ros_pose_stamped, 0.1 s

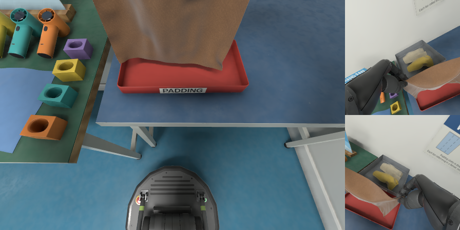R 529 -118 1115, -1 21 -98, 100 1 0, 0, tips 14 39 125, 24 47 125, 7 48 125, -10 43 56, -22 42 51. L 527 114 1114, 0 -21 -98, -100 -1 0, 0, tips 16 -42 124, 24 -49 125, 6 -45 124, -10 -43 56, -22 -42 51. Base. Head 0 45. Camera 256 0 1086, 39 0 -92, 0 -100 0
right_pose: {position: {x: 0.5294, y: -0.1185, z: 1.1146}, orientation: {x: -0.699, y: -0.707, z: -0.072, w: 0.076}}
right_gripper: {position: 0.0000}
right_thumb: {thumb_x: 0.0137, thumb_y: 0.0392, thumb_z: 0.1248}
right_index: {index_x: 0.0238, index_y: 0.0469, index_z: 0.1246}
right_middle: {middle_x: 0.0066, middle_y: 0.0484, middle_z: 0.1252}
right_ring: {ring_x: -0.0102, ring_y: 0.0434, ring_z: 0.0558}
right_little: {little_x: -0.0219, little_y: 0.0421, little_z: 0.0509}
left_pose: {position: {x: 0.5269, y: 0.1143, z: 1.1141}, orientation: {x: 0.708, y: -0.699, z: 0.074, w: 0.074}}
left_gripper: {position: 0.0000}
left_thumb: {thumb_x: 0.0161, thumb_y: -0.0421, thumb_z: 0.1244}
left_index: {index_x: 0.0244, index_y: -0.0494, index_z: 0.1255}
left_middle: {middle_x: 0.0057, middle_y: -0.0450, middle_z: 0.1239}
left_ring: {ring_x: -0.0100, ring_y: -0.0432, ring_z: 0.0561}
left_little: {little_x: -0.0218, little_y: -0.0415, little_z: 0.0509}
base: {forward: 0.0000, left: 0.0000, turn_left: 0.000}
head: {pan: -0.002, tilt: 0.784}

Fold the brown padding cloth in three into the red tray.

right_pose: {position: {x: 0.5255, y: -0.1356, z: 1.1105}, orientation: {x: -0.699, y: -0.707, z: -0.071, w: 0.076}}
right_thumb: {thumb_x: 0.0202, thumb_y: 0.0755, thumb_z: 0.1061}
right_index: {index_x: 0.0178, index_y: 0.0314, index_z: 0.1165}
right_middle: {middle_x: 0.0037, middle_y: 0.0313, middle_z: 0.1149}
right_ring: {ring_x: -0.0103, ring_y: 0.0437, ring_z: 0.0556}
right_little: {little_x: -0.0214, little_y: 0.0418, little_z: 0.0514}
left_pose: {position: {x: 0.5231, y: 0.1002, z: 1.1100}, orientation: {x: 0.708, y: -0.699, z: 0.074, w: 0.074}}
left_gripper: {position: 0.0004}
left_thumb: {thumb_x: 0.0206, thumb_y: -0.0800, thumb_z: 0.1016}
left_index: {index_x: 0.0173, index_y: -0.0297, index_z: 0.1155}
left_middle: {middle_x: 0.0038, middle_y: -0.0287, middle_z: 0.1131}
left_ring: {ring_x: -0.0101, ring_y: -0.0434, ring_z: 0.0560}
left_little: {little_x: -0.0211, little_y: -0.0407, little_z: 0.0516}
base: {forward: 0.0000, left: -0.0001, turn_left: 0.000}
